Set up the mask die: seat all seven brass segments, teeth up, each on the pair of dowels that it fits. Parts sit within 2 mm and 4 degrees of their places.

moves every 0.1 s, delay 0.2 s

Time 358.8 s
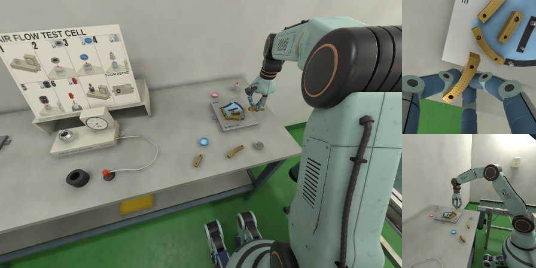C552 R563613382500600500504500600006t500481646i505504645m494504645e553526298 E486552

R484501531500540500500
R484507529501537500500
R486512526501533500500
R490515518501524500500
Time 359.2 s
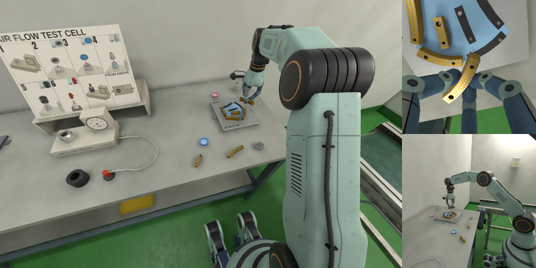C552 R556614396500600500560500580006t500481646i505504645m494504645e551536309 E486552

R495516510501515500500
R498509503500507500500
hold
hold
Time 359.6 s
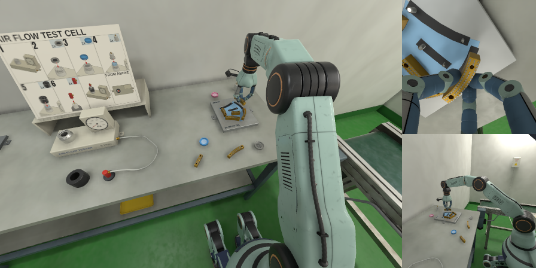C552 R552620402500600500582500557006t500481646i505504645m494504645e550546316 E486552

R501499500501500500500
hold
R500500500
hold
